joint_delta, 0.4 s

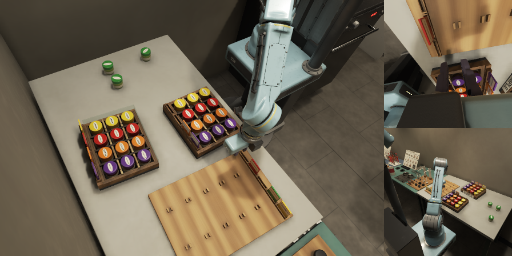R joints -29 43 16 93 -30 54 -49, 489 356 105, 0 0 -100, 100 -6 0, 23. Torso joints 531. Base. Camera 914 581 861, -36 -41 -84, -83 55 9

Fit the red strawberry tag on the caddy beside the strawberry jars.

R433532493471500494568500 B500500500
